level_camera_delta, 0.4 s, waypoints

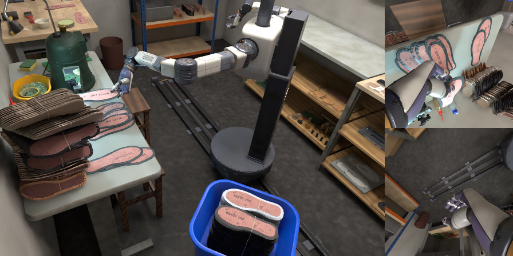R 327 822 2214, -68 32 66, 23 95 -22, 21, tips 15 28 125, 21 65 125, 4 65 126, -12 65 121, -27 67 109. L -321 789 1145, -56 -1 -83, -11 -99 9, 0, tips 15 -37 125, 22 -52 126, 4 -51 124, -13 -48 122, -27 -49 109. Base. Camera 1706, 4 65 76, 100 -6 0

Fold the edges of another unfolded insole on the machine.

R500499500500500500501t500500500m500500500r500499500l500500500 L498499501500500500500t500485495i499508497m500502499r500502499l499499500 B500500500
